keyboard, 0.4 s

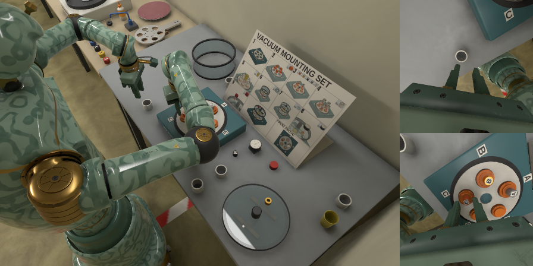R -100 740 639, 1 100 0, 95 -1 32, 30. L -275 728 730, 1 100 0, -18 0 -98, 30. Base. Camera 842, -5 81 58, 100 6 0

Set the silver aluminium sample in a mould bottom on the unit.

R> a17 r2 s39 e14 z10
